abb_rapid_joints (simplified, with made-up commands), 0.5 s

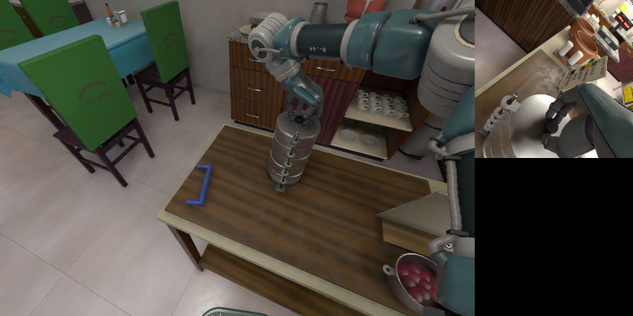R joints 115 13 -120 70 -79 109 -35, 595 -112 262, -1 0 -100, -16 -99 1, 22, tips 14 28 125, 24 65 125, 6 65 126, -10 43 56, -22 42 51. Torso joints 663. Base. Head 7 49. Camera 132 7 602, 65 8 -75, 12 -99 0
MoveAbsJ [114.9,12.8,-120.0,69.9,-78.8,109.4,-35.1], v10, fine, tool0;
g_MoveTo 21.6;
Set_thumb [14.3,28.5,124.7];
Set_index [24.3,65.2,125.1];
Set_middle [6.1,65.0,125.6];
Set_ring [-9.9,42.8,55.7];
Set_little [-21.8,41.8,50.5];
Set_torso [662.9];
Set_base [0.0,0.0,0.0];
Set_head [6.8,48.7];

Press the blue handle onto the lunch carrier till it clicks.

MoveAbsJ [118.0,12.5,-118.7,67.7,-78.0,112.9,-38.1], v100, fine, tool0;
g_MoveTo 31.1;
Set_thumb [14.4,22.6,124.7];
Set_index [24.4,69.4,125.1];
Set_middle [6.1,69.9,125.6];
Set_ring [-9.8,40.8,61.3];
Set_little [-21.2,38.8,58.6];
Set_base [-0.2,0.0,0.0];
